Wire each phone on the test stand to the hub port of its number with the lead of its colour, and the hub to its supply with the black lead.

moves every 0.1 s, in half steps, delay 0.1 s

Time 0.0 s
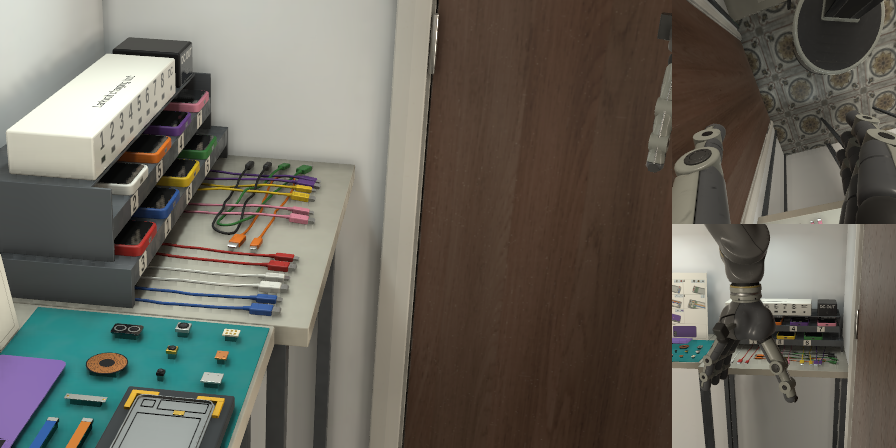C523 R620603568500600500457500410153t500408676i530590678m500590678r470590678e645458509

hold
Ri500503499r500503499
Ri500513494r500513494
Ri500520490r500520490
Ri500528482r500528482
Ri500522485r500522485
Ri500515489r500515489
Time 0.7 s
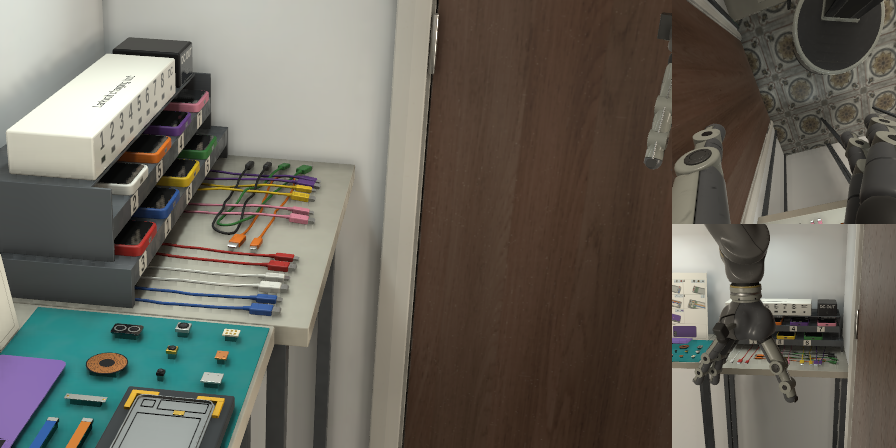C523 R620603568500600500456500410153t500407676i530617663m500590678r470617663e645458509

Ri500507494r500507494
hold
Rt500501500i500501499m500499500r500501499
R486496492500498500500t500509500m500491500
R467490481501492502500t500512500m500488500
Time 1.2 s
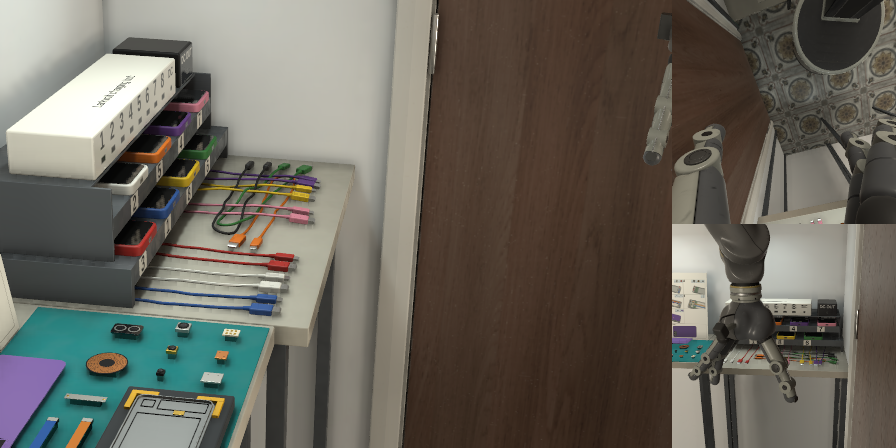C523 R619603568500600500457500410153t500410676i530622660m500587679r470622660e645458509

R445484468501488502500t500511500m500489500
R431480461501486502500t500509499m500490499
R421478453501484502500t500508499m500489499
R415476447499480503500t500507500m500490500
R412472442500480504500t500507500m500495500
